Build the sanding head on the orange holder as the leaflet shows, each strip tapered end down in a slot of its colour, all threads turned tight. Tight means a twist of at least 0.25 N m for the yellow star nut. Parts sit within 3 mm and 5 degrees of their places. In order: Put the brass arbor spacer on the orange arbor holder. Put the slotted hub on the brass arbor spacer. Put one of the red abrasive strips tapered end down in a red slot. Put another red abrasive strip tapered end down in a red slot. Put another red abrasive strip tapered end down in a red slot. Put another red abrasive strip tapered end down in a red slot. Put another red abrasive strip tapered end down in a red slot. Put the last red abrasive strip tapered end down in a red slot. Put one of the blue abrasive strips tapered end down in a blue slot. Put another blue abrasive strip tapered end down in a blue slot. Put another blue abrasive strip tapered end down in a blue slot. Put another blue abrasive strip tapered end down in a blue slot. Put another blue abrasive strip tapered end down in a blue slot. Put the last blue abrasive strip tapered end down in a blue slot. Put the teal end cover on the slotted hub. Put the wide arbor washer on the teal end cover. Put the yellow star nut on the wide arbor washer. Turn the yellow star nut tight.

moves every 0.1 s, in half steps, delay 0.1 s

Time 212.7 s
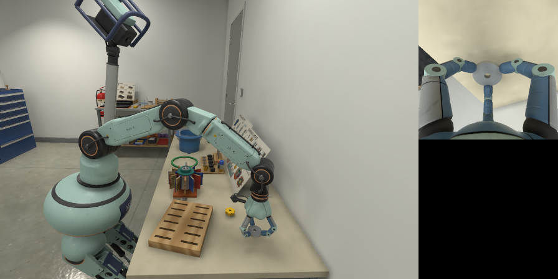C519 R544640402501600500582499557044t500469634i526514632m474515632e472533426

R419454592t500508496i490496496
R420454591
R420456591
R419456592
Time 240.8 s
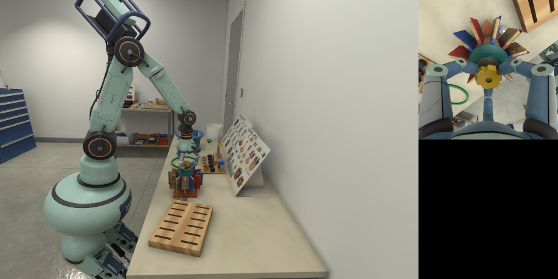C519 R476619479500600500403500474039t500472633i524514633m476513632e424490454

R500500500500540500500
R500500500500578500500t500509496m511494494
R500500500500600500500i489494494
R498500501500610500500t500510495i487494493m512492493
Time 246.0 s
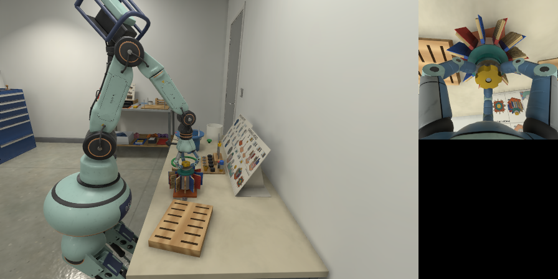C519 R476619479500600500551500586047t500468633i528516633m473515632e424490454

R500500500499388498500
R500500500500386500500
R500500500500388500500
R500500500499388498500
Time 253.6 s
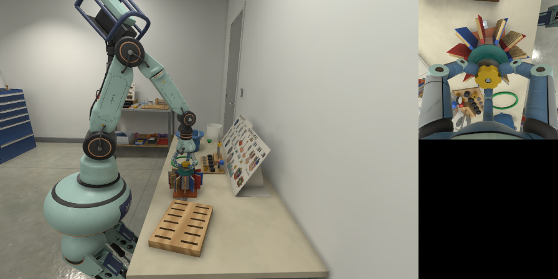C519 R476619479500600500421500561038t500474633i523514633m477514632e425490455

R500500500500578500500t500510494i486491491m514492492
R500498500500598500500t500510495m513491493
R500498500500606500500t500511494i484490490m514490491
R500498500500612500500t500513493i482490489m516489490
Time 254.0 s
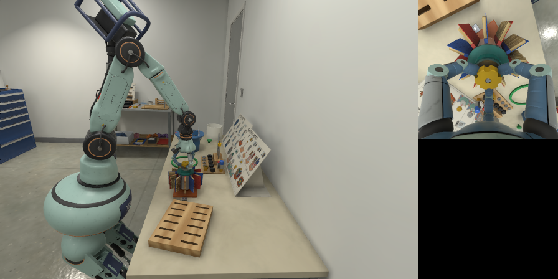C519 R476620479500600500459500591036t500475632i523513632m478514632e425490455

R500498500501610502500t500514492i481489488m517488489
R500500500501612502500
R500498500500610500500
R500498500500612500500
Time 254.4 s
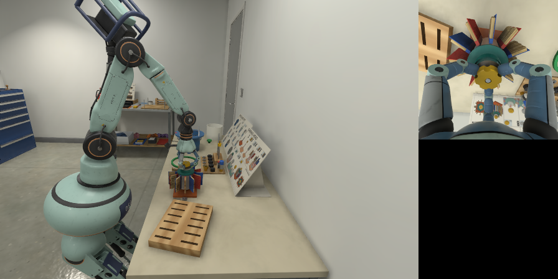C519 R476620479500600500542500591036t500475632i522513632m478514632e425490455

R500500500500612500500
R500498500500610500500
R500498500501612502500
R500498500503610500500
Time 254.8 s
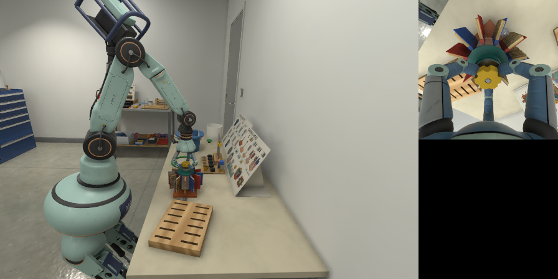C519 R476620479500600499596500528036t500475632i522513632m478514632e425490455

R499498498500612500500
R499498498500612500500
R500500500500612500500
R500498500500610500500t500512493i483491489m514489491
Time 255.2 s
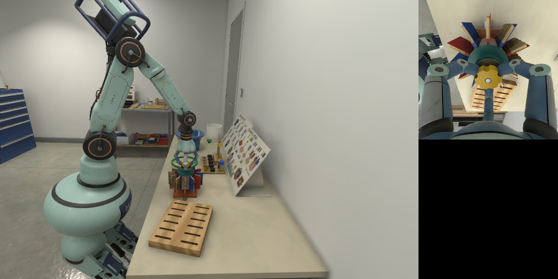C519 R476620479500600500579500439035t500475632i523513632m479514632e425490455

R500498500500614500500t500510495i486493492m509490494
R500500500500614500500t500511494i484493491m511488493
R500500500500608500500t500513493i481493489m512487491
R500500500500458500500m511485491
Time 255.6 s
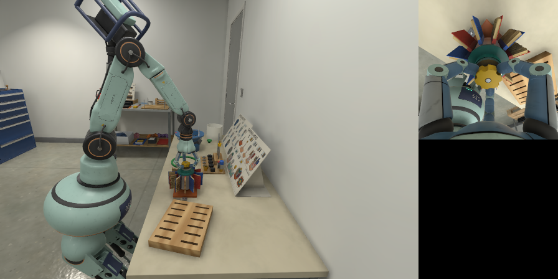C519 R476620479500600500517500402036t500474632i524511632m480516632e425490455

Ri480495489m509483491
Rm512486491
Ri488488490m517490490
hold
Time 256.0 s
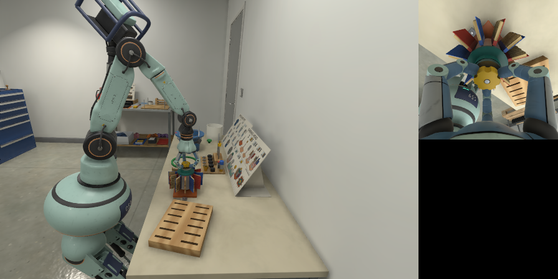C519 R476620479500600500534500406036t500474632i518516631m475511632e425490455

R494500500500504500500t500515491i488486489m520491488
R494500500500516500500i488485489
R494500500500524500500
R494500500500528500500m519489489
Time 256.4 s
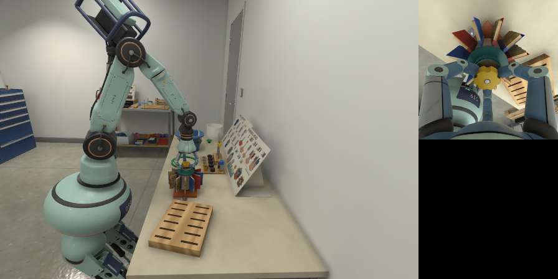C519 R476620479499600500526500403035t500474632i520515631m477513632e425490455

R496500498499528498500
R497500500499528498500i484488489m516487490
R497500500500528500500
R498500501500530500500m512485491
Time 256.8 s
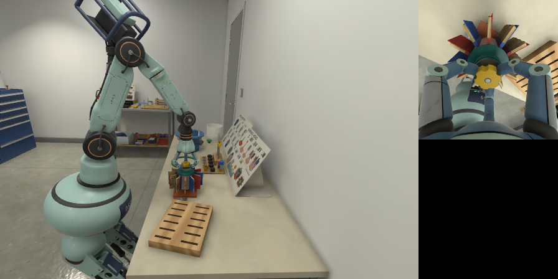C519 R476620479500600500508500400035t500474632i523511632m481515631e425490455

R498500501498530501500i480492488
R500500500498530501500m509483491
R500500500500528500500i478495488m508481491
R500500500500520500500
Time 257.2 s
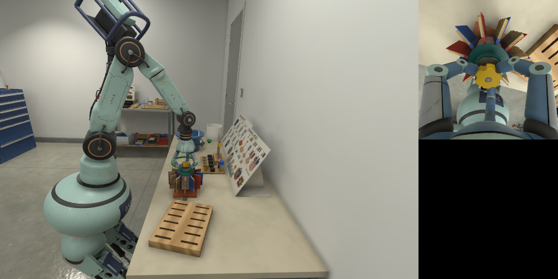C519 R475620479500600500486499401035t500474632i526509632m483517631e425490455

R500500500500514500500
R500500500500512500500i477496488m507480491
R500500500500514500500
R500500500500498500500m506478490
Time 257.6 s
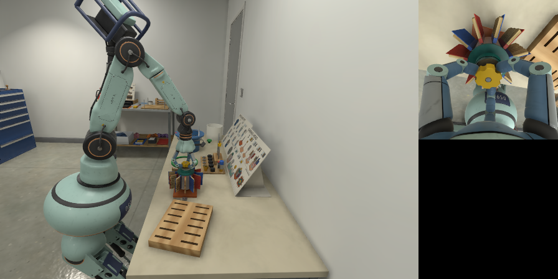C519 R475620479500600500477500403035t500474632i525509632m483517631e425490455

hold
Ri477497487m506478490
hold
hold
R498500501500500500500t500511494i484496492m508486493
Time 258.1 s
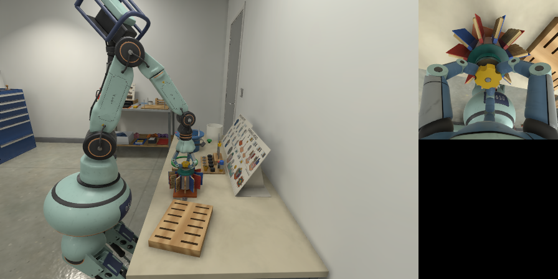C519 R475620479500600500480500402035t500474632i524510631m482516631e425490455

R498500501500498500500t500503499i495499499m502496499
R498500501500496500500t500499500i501500500m499500500
R498500501500494500500t500497500i503501500m497501500
R500500500t500495500i504502500m494502500
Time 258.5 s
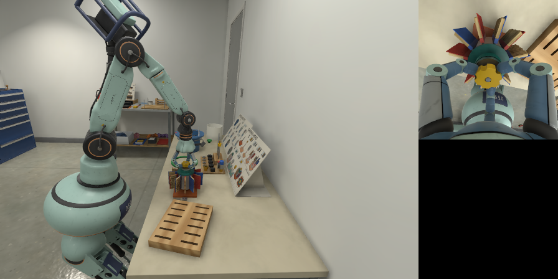C519 R475620479500600500483500401037t500473632i525511632m482517632e425490455

R500496500t500498500i500501500m496500500
R500480500500500500500t500496502i506505507m490503506
R500458500t500491510i515511514m482507514
R500434500t500473514i522515513m474512514
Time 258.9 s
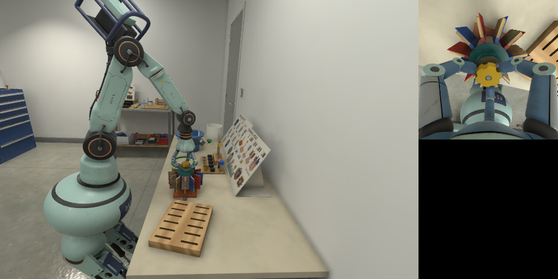C519 R475618479500600500485500401046t500469633i528513633m476518633e423490454

R500416500m479509509
R500412500
R500420500
R501438502
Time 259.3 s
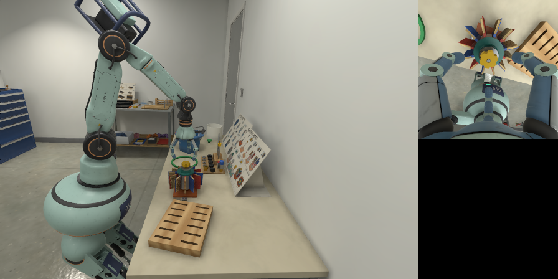C519 R475601479500600500485500401097t500443647i549528646m451529647e412486449

R501458502i501501500
R500482500
hold
R500500500
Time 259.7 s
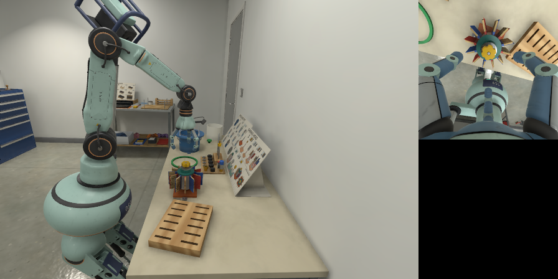C519 R475591479500600500485500401100t500442647i550529646m450529647e407485447

hold
hold
hold
hold
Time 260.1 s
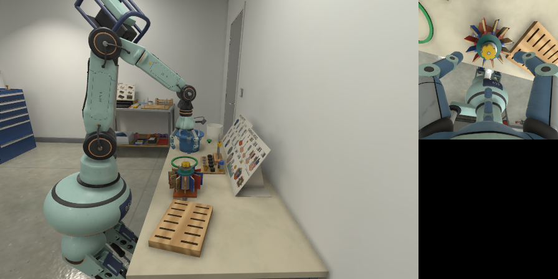C519 R475591479500600500485500401100t500442647i550529646m450529647e407485447

hold
hold
hold
hold
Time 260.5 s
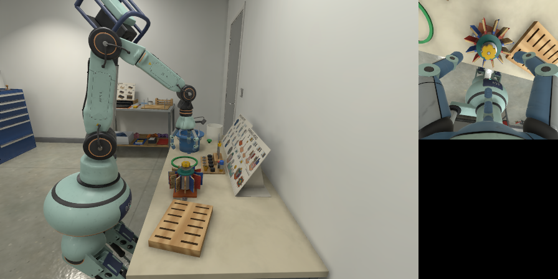C519 R475591479500600500485500401100t500442647i550529646m450529647e407485447

done
